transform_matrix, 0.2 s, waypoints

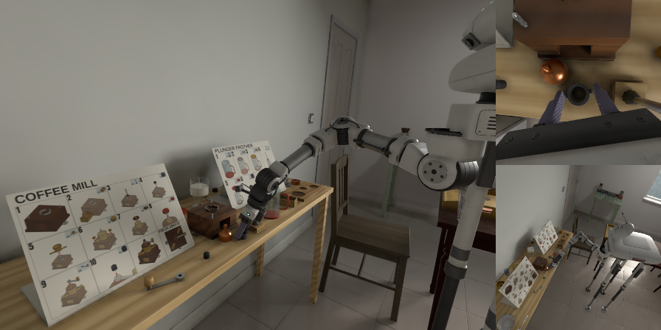R 815 62 25, 39 3 -92, 5 -100 -1, 54. Base. Camera 446 849 490, 40 -88 -24, -91 -42 3
matrix: 0.921 0.053 0.387 0.815 0.046 -0.999 0.028 0.062 0.388 -0.008 -0.922 0.025; gripper: 0.054
base: 0.000 0.000 0.000

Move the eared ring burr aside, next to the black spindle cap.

matrix: 0.921 0.053 0.387 0.815 0.046 -0.999 0.029 0.062 0.388 -0.009 -0.922 0.025; gripper: 0.014
